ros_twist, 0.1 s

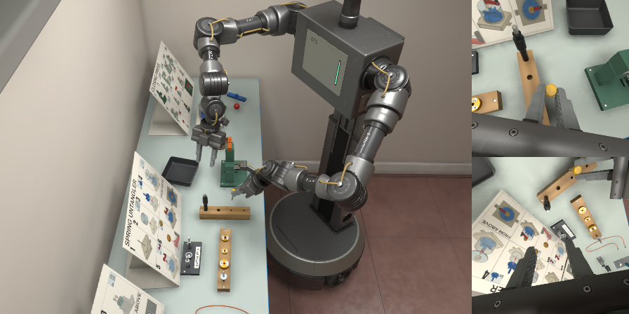R 619 -8 293, 28 19 -94, -56 83 0, 44. L 522 43 118, 44 -51 -74, -83 -55 -12, 17. Base. Camera 1102 979 1404, -37 -60 -71, -85 52 1

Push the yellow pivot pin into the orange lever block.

right_twist: {linear: {x: 0.000, y: 0.000, z: 0.000}, angular: {x: 0.00, y: 0.00, z: 0.00}}
right_gripper: {position: 0.044}
left_twist: {linear: {x: -0.122, y: -0.078, z: 0.042}, angular: {x: -0.09, y: -0.79, z: -0.87}}
left_gripper: {position: 0.000}
cmd_vel: {linear: {x: 0.000, y: 0.000}, angular: {z: 0.00}}
